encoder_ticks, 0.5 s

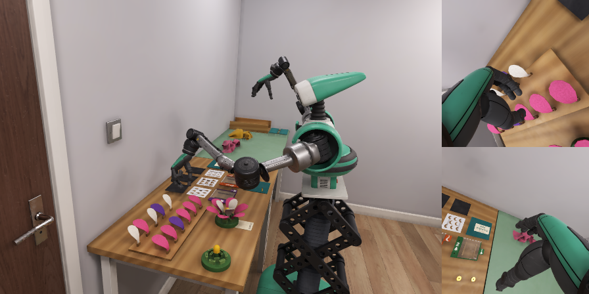R joints 135 79 -70 115 -89 115 -133, 353 -358 481, 1 0 -100, 96 -29 1, 96, tips 15 -12 123, 21 106 124, 4 106 125, -13 107 122, -28 104 102. L joints 74 37 -58 82 44 -103 29, 572 264 143, -39 32 -86, -92 -14 36, 24, tips 15 -27 124, 24 -66 125, 7 -66 125, -10 -40 66, -22 -39 60. Torso joints 251. Base. Camera 111 1362 695, 25 -92 -30, -96 -28 5
3582,2950,1248,3351,1032,3361,539,96,15,-12,123,21,106,124,4,106,125,-13,107,122,-28,104,102,2888,2465,1383,2979,2544,874,2379,24,15,-27,124,24,-66,125,7,-66,125,-10,-40,66,-22,-39,60,251,0,0,2048

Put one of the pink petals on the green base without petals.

3582,2950,1248,3351,1033,3361,539,96,15,-12,123,21,106,124,4,106,125,-13,107,122,-28,104,102,2871,2439,1348,2900,2511,916,2330,24,15,-28,124,24,-66,125,7,-66,125,-10,-40,66,-21,-39,60,251,0,0,2048
